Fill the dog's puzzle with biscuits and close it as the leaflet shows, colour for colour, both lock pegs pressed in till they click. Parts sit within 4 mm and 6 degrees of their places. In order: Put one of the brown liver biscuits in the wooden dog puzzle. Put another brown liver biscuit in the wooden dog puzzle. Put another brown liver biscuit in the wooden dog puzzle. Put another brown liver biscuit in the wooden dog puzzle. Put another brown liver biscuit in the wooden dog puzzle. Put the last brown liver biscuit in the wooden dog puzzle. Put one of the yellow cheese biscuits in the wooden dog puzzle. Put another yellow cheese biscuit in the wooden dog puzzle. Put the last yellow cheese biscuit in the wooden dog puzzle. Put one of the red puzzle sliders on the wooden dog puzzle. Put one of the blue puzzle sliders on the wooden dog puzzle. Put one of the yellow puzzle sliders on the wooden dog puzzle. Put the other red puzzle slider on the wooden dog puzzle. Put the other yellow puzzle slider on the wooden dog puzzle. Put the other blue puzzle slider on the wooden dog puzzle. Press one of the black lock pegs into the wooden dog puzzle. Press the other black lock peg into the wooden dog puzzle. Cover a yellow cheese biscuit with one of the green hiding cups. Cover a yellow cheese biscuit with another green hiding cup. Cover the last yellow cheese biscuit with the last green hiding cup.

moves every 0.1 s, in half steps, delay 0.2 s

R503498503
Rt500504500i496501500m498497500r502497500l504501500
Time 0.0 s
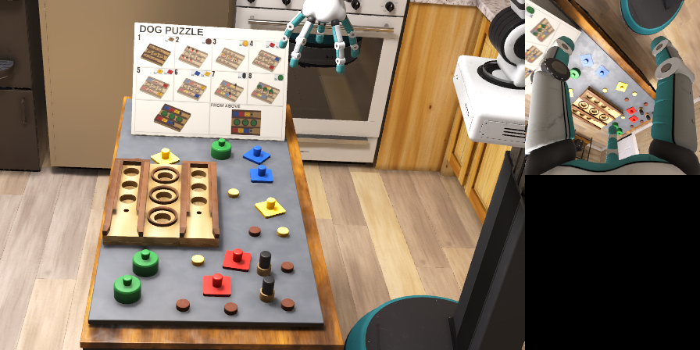C533 R551669650500600500490500400158t500410647i585472647m553573647r447573647l415472647e644565656

R503494503t500507500i493502500m496494500r504494500l507502500
Rt500510500i491503500m494492500r506492500l509503500
Rt500510500i491503500m494492500r506492500l509503500
Rt500508500i490503500m494492500r506492500l510503500
Rt500506500i490503500m494492500r506492500l510503500
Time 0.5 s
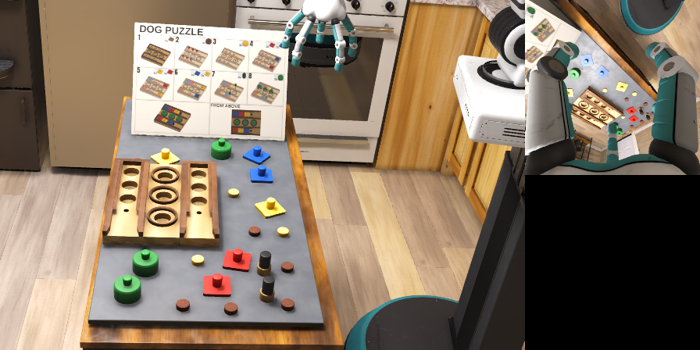C533 R551668650500600500490500400145t500419647i577475647m547565647r453565647l423475647e644565656

Rt500505500i490504500m494491500r506491500l510504500
Rt500506500i490504500m494491500r506491500l510504500
Rt500507500i490504500m494491500r506491500l510504500
R505496504t500507500i490503500m493491500r507491500l510503500
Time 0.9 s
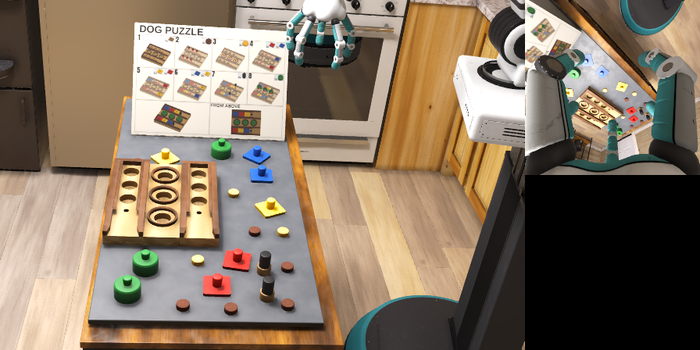C533 R551668650500600500490500400123t500428647i565479647m540555647r460555647l435479647e644565656

Rt500508500i489503500m493491500r507491500l511503500
Rt500508500i489503500m493491500r507491500l511503500
Rt500509500i489504500m493491500r507491500l511504500
Rt500508500i489504500m493491500r507491500l511504500
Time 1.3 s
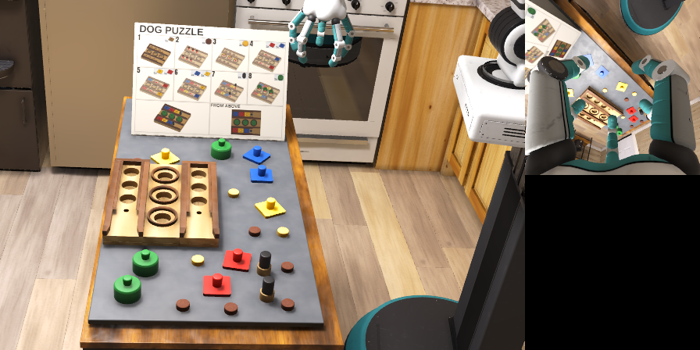C533 R551668650500600500490500400099t500437647i552483647m532544647r468544647l448483647e645565656

Rt500509500i489504500m493490500r507490500l511504500
Rt500510500i489504500m493490500r507490500l511504500 B502501501
Rt500511500i489503500m493490500r507490500l511503500 B508503505
Rt500511499i488503499m493491499r507491499l511503499 B518506510
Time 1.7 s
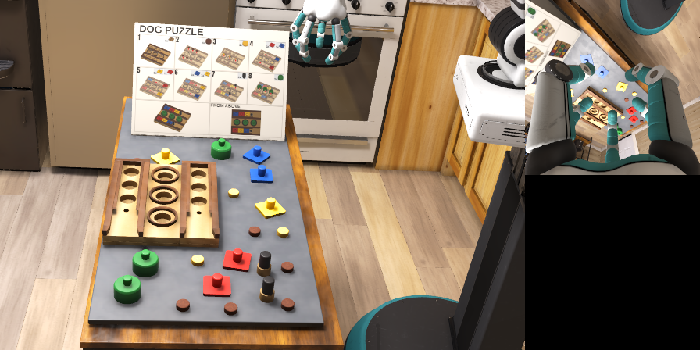C533 R551668650500600500490500400073t500448647i539487647m524533647r476533647l461487647e645565656

R499500502t500511499i494502499m496495499r504495499l506502499 B528509515
Rt500511500i494502500m497495500r503495500l506502500 B536513519
Rt500511500m498497500r502497500 B541515523
Rt500505500i499500500m499499500r501499500l501500500 B544516525
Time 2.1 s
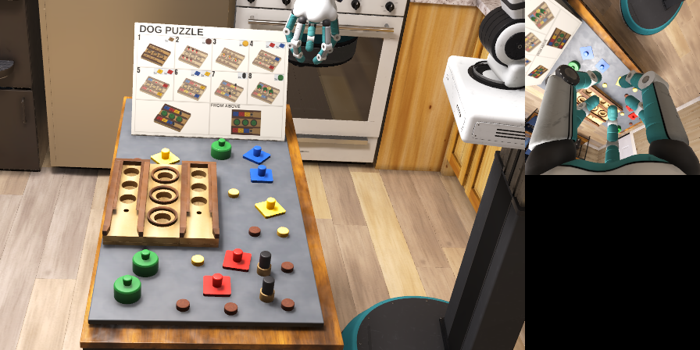C533 R543667644500600500494500400049t500462646i528491646m517524646r483524646l471491646e638565653

Rt500506498i489504496m493491496r507491496l511504496 B546517526
Rt500501500i499500500m499499500r501499500l501500500 B545517526
Rt500503501 B542515524
Rt500505498i494502497m497495497r503495497l506502497 B536513521
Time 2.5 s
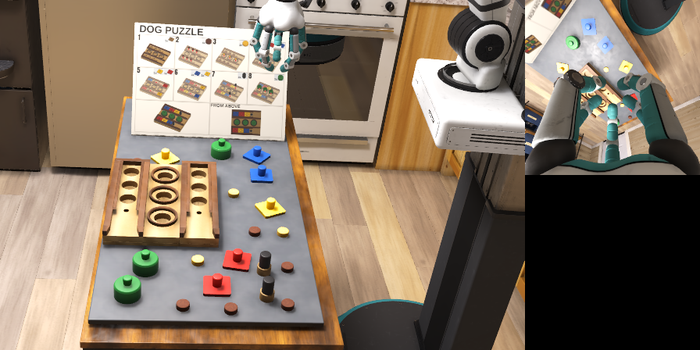C533 R524668627500600500501500400034t500471646i522493645m513519645r487519645l478493645e619565644

Rt500500501i502500500m502502500r498502500l498500500 B529510517
Rt500500501m502502501r498502501 B520507511
Rt500499501 B511503506
R505498504l498499501
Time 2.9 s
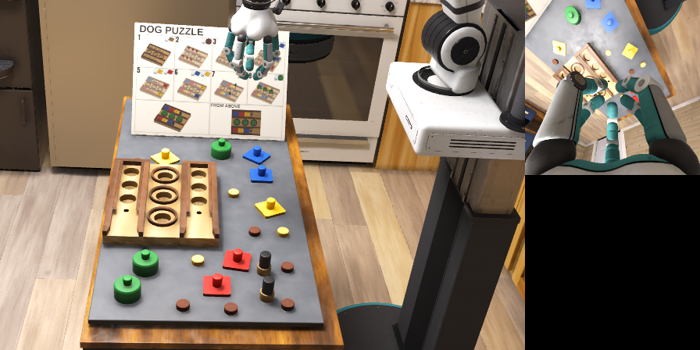C533 R510668614500600500507500400032t500474646i521493645m513518645r487518645l479493645e603564636

hold
hold
hold
R498500499
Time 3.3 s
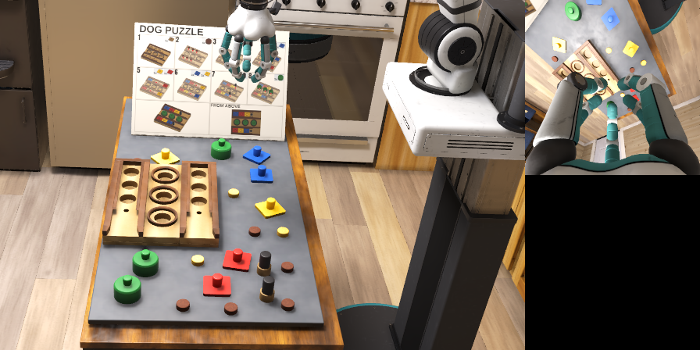C533 R510668613500600500508500400036t500474646i525492646m515521646r485521646l475492646e601564635

R505496488500498500500
R512496474500496500500
R521508452500494500500
R525524432500492500500
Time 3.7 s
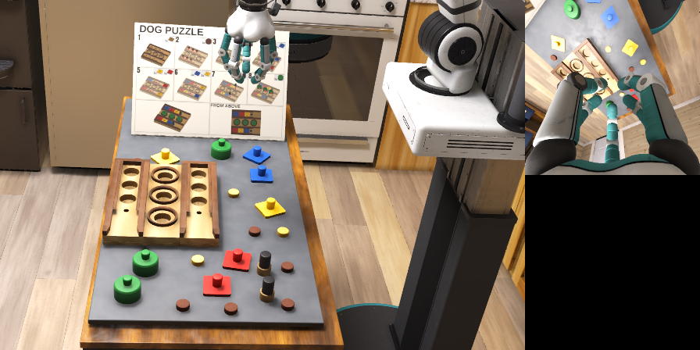C533 R510668611500600500509500400036t500474646i525492646m515521646r485521646l475492646e600565634

R530536417500490500500
R533542411499490502500
R531546410497490500500
R531548410497488500500
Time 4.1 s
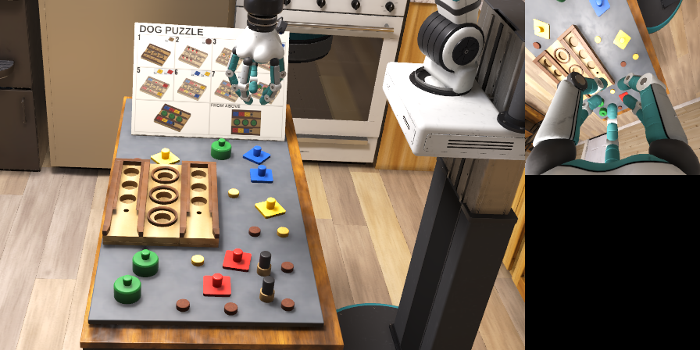C533 R515674595500600501515501401036t500474646i525492646m515521646r485521646l475492646e600565631

R531548413497488500500
R531550413499490502500
R531552413500490500500
R531552413498490499500
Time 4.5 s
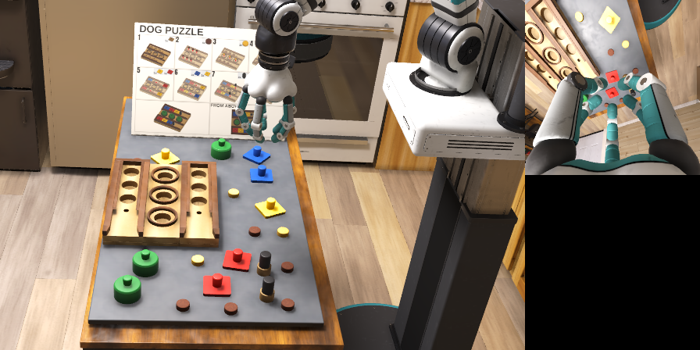C533 R522685575500600501523500403036t500474646i525492646m515521646r485521646l475492646e595568623

R530554414497490500500
R529556416497490500500
R530558417499490502500
R529560419499490502500
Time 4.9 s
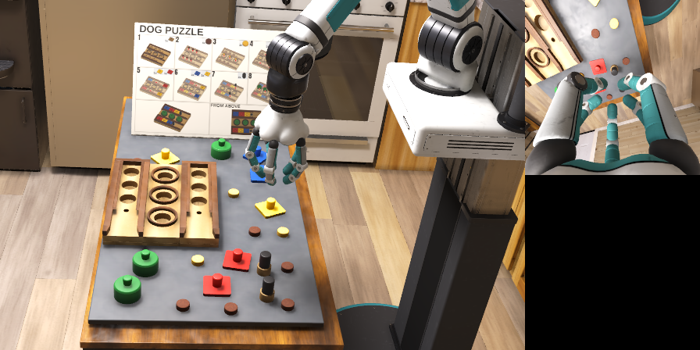C533 R528697555500600501531501405036t500474646i525492646m515521646r485521646l475492646e590573611

R528562420497490500500
R528566423497490500500
R527570427497490500500
R524574436498492499500
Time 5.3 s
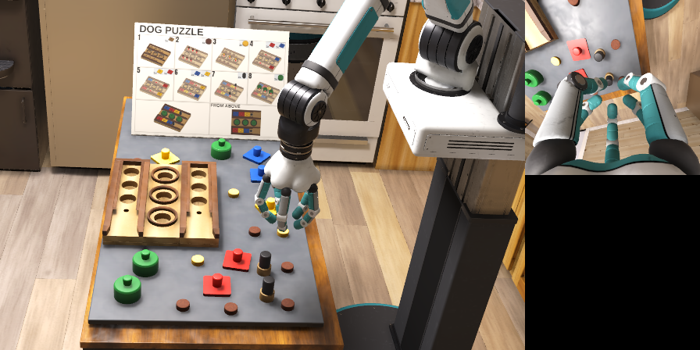C533 R534711537500600501538501407036t500474646i525492646m515521646r485521646l475492646e586581598

R517576456499494502500
R510576477
R504578493
R502580501498500499500
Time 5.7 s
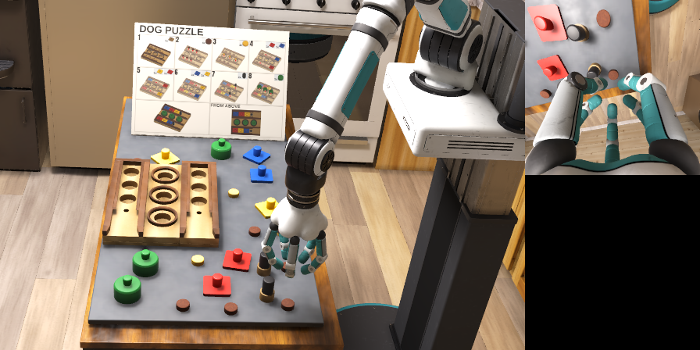C533 R539728524500600501543501410036t500474646i525492646m515521646r485521646l475492646e583593585

R502564504
R502544504
R502520501
hold
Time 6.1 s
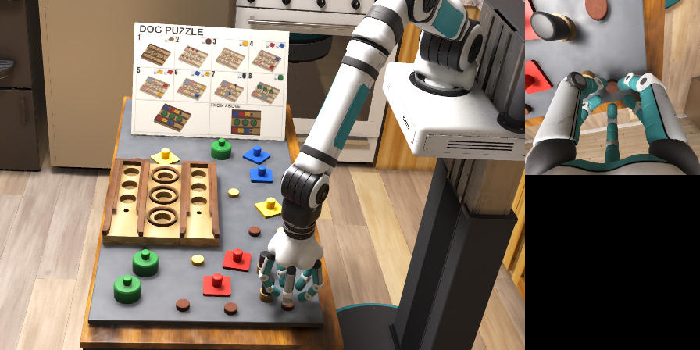C533 R539743524501600501543500410036t500474646i525492646m515521646r485521646l475492646e579604579

hold
hold
R502512504t500501500i499500500m499499500r501499500l501500500
R502526504t500505500i496501500m497496500r503496500l504501500
R502522504
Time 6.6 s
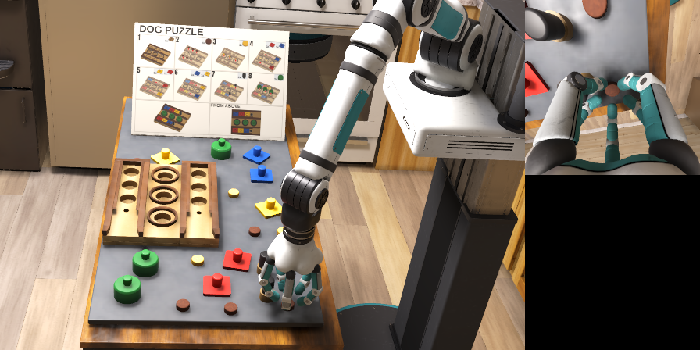C533 R539745524500600500543500410036t500474646i525492646m515521646r485521646l475492646e578605578

R503508503t500505500i496501500m497496500r503496500l504501500
R503500503t500505500i496501500m497496500r503496500l504502500
Rt500505500i496501500m497496500r503496500l504502500
Rt500503500i496501500m497496500r502498500l504502500
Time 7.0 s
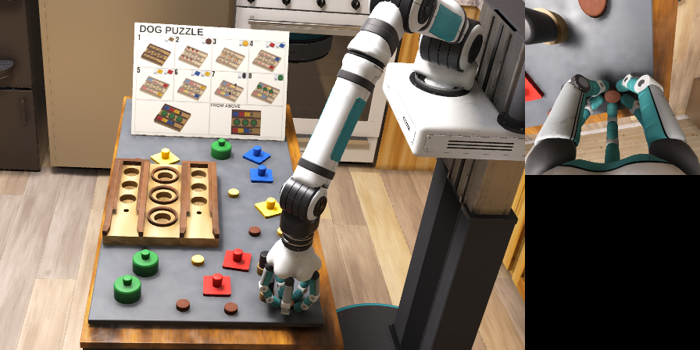C533 R539750524500600500543500410027t500479646i521493646m513517647r487517647l479493646e577608577

R502496501t500499500i496501501m500500499r500500499l505501500
R502480501t500503499i498501499m497496498r503496498l503501499
R500458503t500507497i494502496m494492495r506492495l507502496
R494432510t500509496i491503494m493490494r507490495l509503494
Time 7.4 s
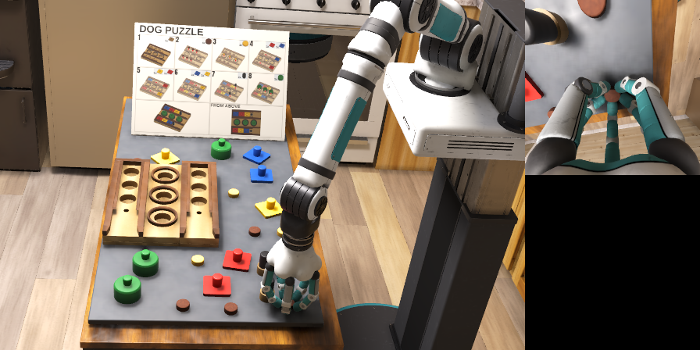C533 R539749524500600500543500410023t500481647i518494647m511515648r488516648l481494647e577608577

R486412519
R475406534r506492495
R462410546m494492495
R450420560
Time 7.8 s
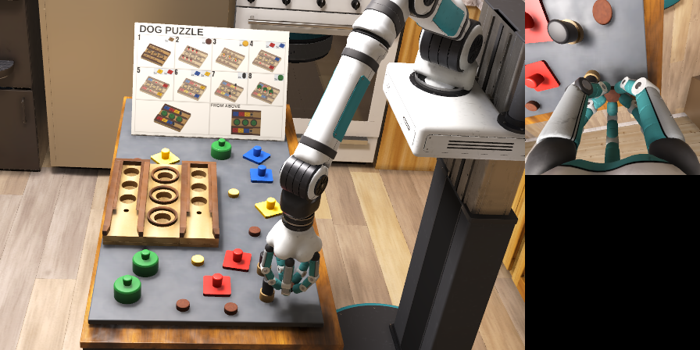C533 R537736526500600500543500410021t500482647i518494646m511515647r489515647l482494646e580599582

R442430566
R439440572
R437448575
R434456578
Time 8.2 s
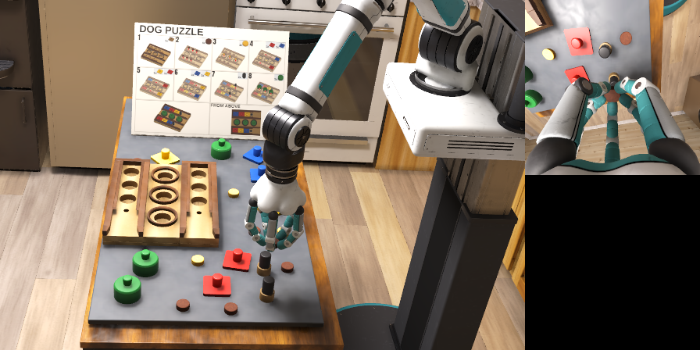C533 R526719538500600500543500410021t500482647i518494646m511515647r489515647l482494646e579589594

R431464581
R429470581
R429474581
R429478584
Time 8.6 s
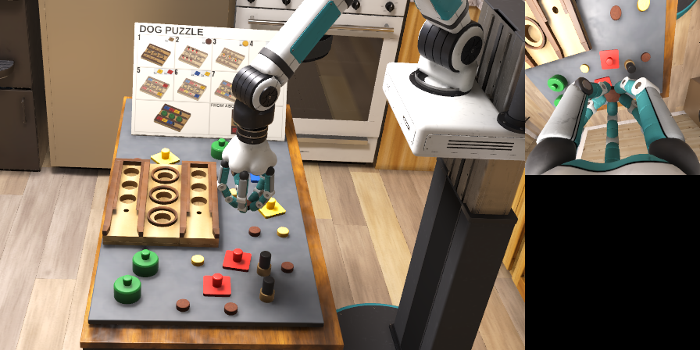C533 R511709554501600500543499410021t500482647i518494646m511515647r489515647l482494646e576585604

R429484584
R429490584
R429494584
R428498585
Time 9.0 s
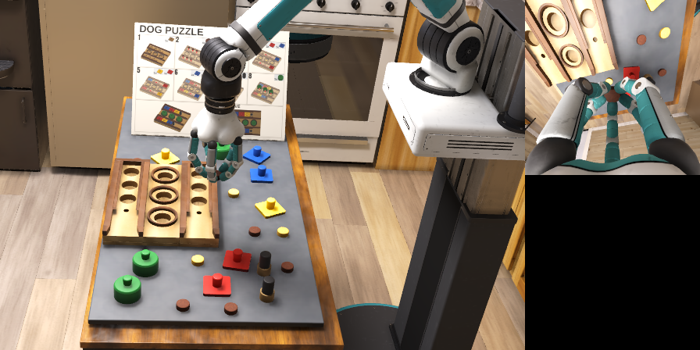C533 R495705572501600500543499410021t500482647i518494646m511515647r489515647l482494646e570585612

R428504585
R427508583
R429514584
R430522582
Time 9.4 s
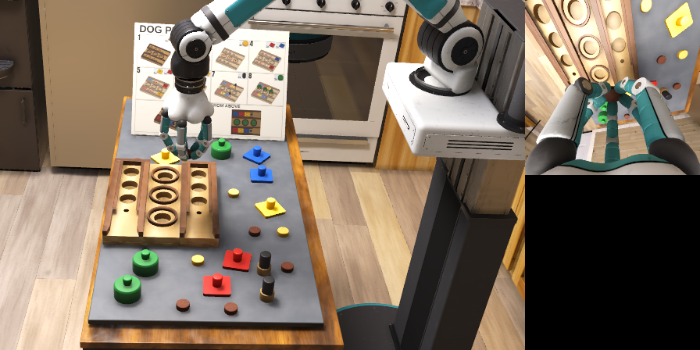C533 R479705590501600500543499410021t500482647i518494646m511515647r489515647l482494646e561590619

R431528581
R433536579
R435546576
R442560569
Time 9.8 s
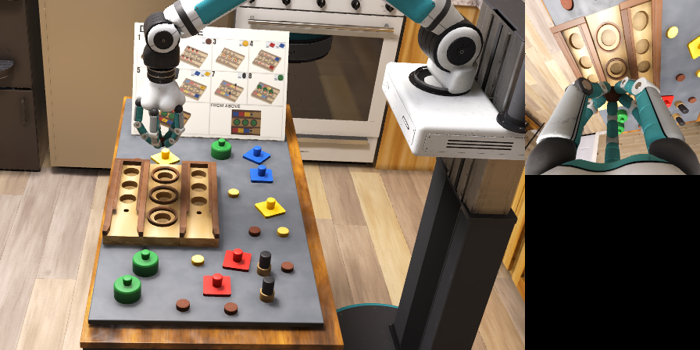C533 R463710607501600500543499410021t500482647i518494646m511515647r489515647l482494646e551601625

R449572561
R462580546
R475580531
R488564516
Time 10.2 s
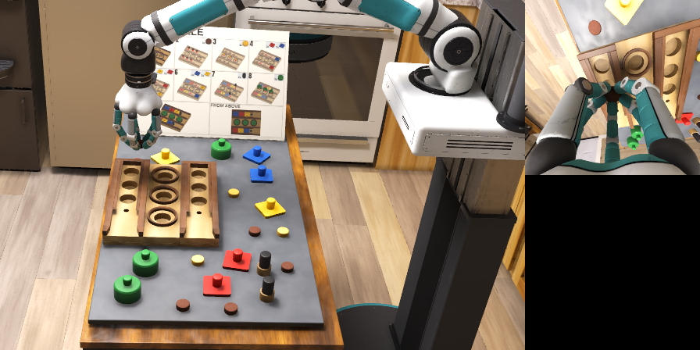C533 R449723622501600500543499410021t500482647i518494646m511515647r489515647l482494646e541618632

R496544507
R500520503
hold
hold
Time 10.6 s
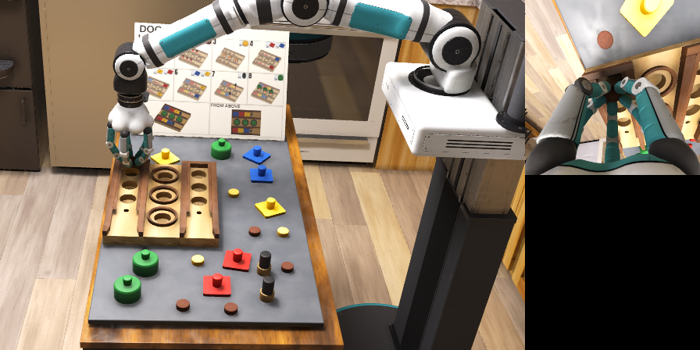C533 R445737626501600500543500410021t500482647i518494646m511515647r489515647l482494646e537631634

hold
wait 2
R503498500
hold
hold
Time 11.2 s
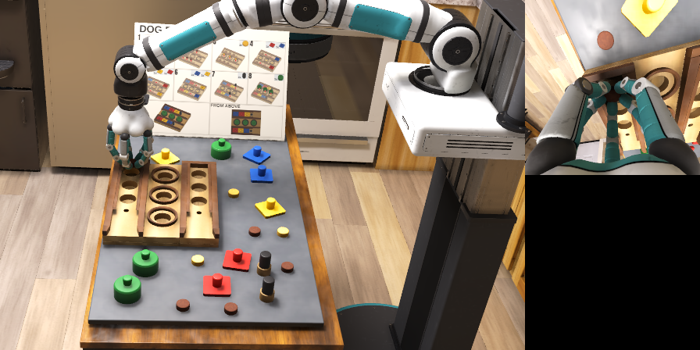C533 R445738626500600500543500410021t500482647i518494646m511515647r489515647l482494646e537632634

hold
R503500500t500504498i496501498m497496498r503496498l504502498
R503502500t500501500i499500500m500499500r500499500l501500500
R503502500t500499500i501500500m500501500r500501500l499500500
Rm500501500r500501500
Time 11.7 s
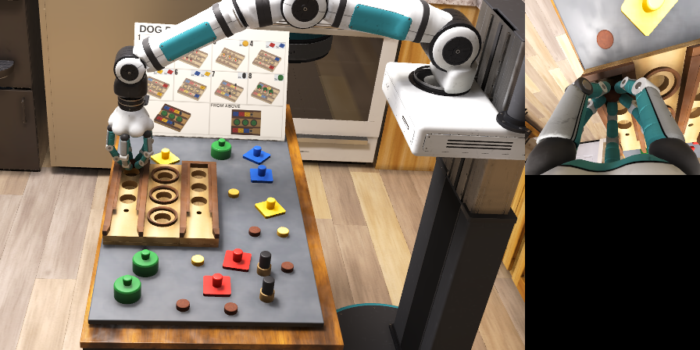C533 R445739626500600500543500410021t500482647i518494646m511515647r489515647l482494646e537632633

Rt500499499i501500499m500501499r500501499l499500499
R503498503t500499499m501501499r499501499
Rt500494500i504498500m503504500r497504500l496498500
R502496504t500492500i508497500m505506500r495506500l492497500
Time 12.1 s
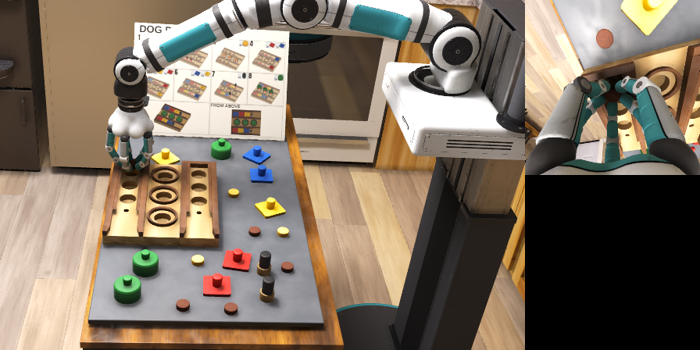C533 R445739626500600500543500410025t500480647i519494646m512516647r488517647l481494646e537632633

R501486514499502502500t500490500i511496500m506508500r494508500l489496500
R502474528499504502500t500490500i512496501m506509500r494509500l488496501
R502464552500510500500t500489500i512496501m507509500r493509500l488496501
R502468574500516500500t500491500i510497500m506508500r494508500l491497500
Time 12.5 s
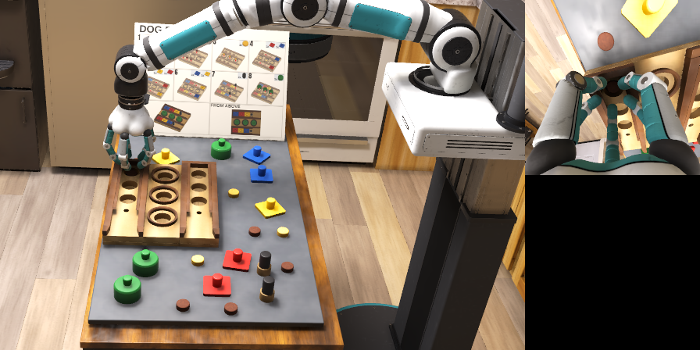C533 R445737628500600500542500409042t500470647i528491646m517523647r483523647l472491646e537631634

R501486584500520500500t500494500i505498500
R501510584500522500500m502503500r498503500
R500538569500516500500i501500500
R500556551500510500500
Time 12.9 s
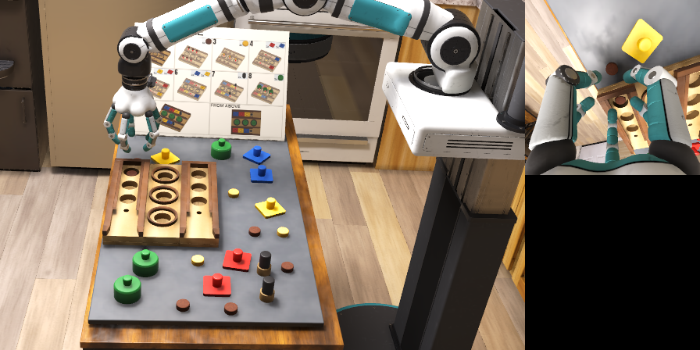C533 R445733643500600500530500405063t500460647i538488646m523532647r477532647l462488646e538627641

R502552531500506500500
R502536515
R502516507
hold
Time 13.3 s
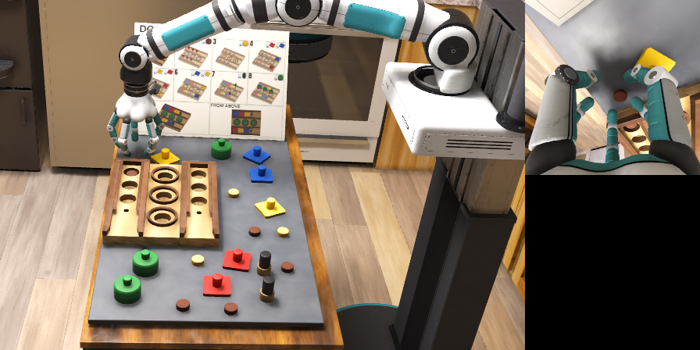C533 R444744652500600499523499403064t500460647i539488646m524532647r476532647l462487646e536636646

hold
R503498500
R503502500t500502500i499500500m499498500r501499500l501500500
R504514498t500505500i495501500m497496500r503496500l504501500
R503526497t500505500
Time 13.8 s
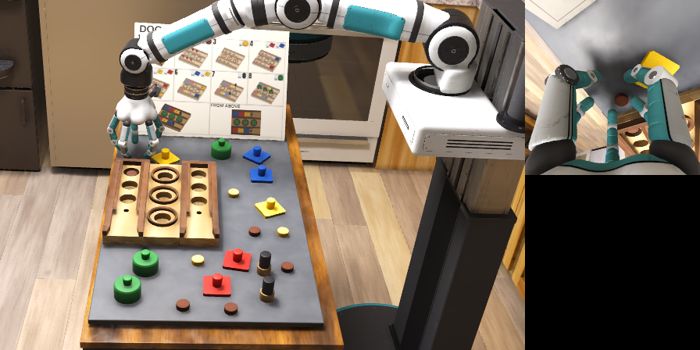C533 R444745653500600500523500403064t500460647i539488646m524532647r476532647l462487646e536638647

R501522498t500505500i496502500m497496500r503496500l504502500
R502508501t500504500i496502500m497497500r502497500l504502500
Rt500501500i499501500m499499500r501499500l501500500
R504500501t500505498i494502498m496495498r504495498l506502498
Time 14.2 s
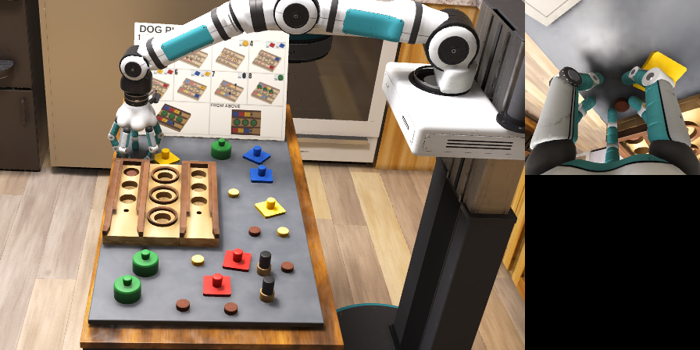C533 R444750652500600500523500403055t500465647i534489646m521528647r479529647l465489646e536642646

Rt500507497i490503497m493491496r507491496l509503497
hold
Rt500504499
R503494500t500495502i506498502m501506502r500506502l495498502
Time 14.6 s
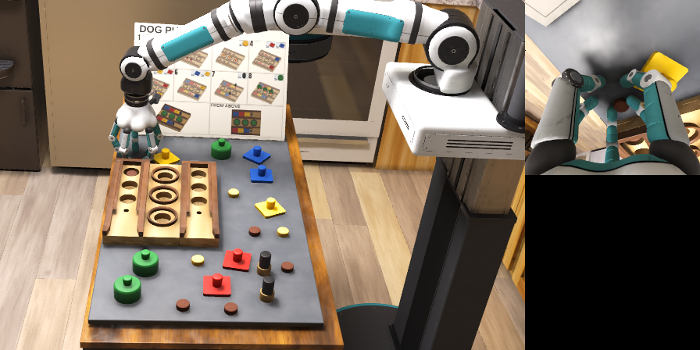C533 R444750652500600500523500403045t500471645i528491645m519524646r481524646l471491645e536642646

R503480500t500494503m501508503r500508503l494498503
R503464497m500509502r500508502
R502442489m499505501r501505501
R503428473
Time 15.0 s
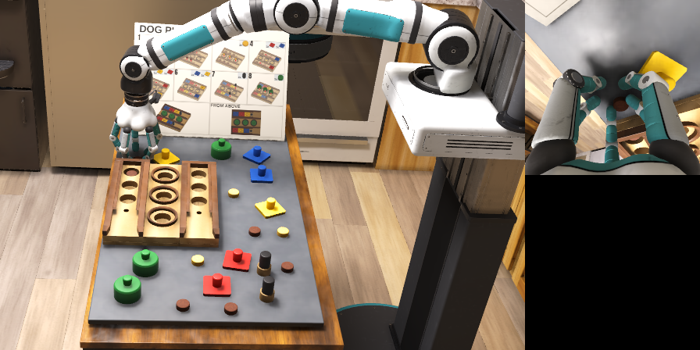C533 R444749652500600500523500403047t500469646i528491645m520525647r480525646l471491645e536640646

R501430450r501501500
R502446428m499500500r501499500
R503470412m499499500r501498500
R503492406m498498499
